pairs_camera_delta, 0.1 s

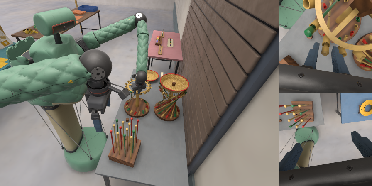R -132 82 536, -6 75 66, -8 65 -75, 110. L -24 -1 1251, -18 58 80, 93 -17 33, 29. Base. Camera 1868, 5 -75 -66

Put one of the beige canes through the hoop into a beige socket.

R: position x=-1 y=+1 z=-1 | L: position x=+0 y=+0 z=-2 | base forward=+0 left=+0 turn_left=+0.0
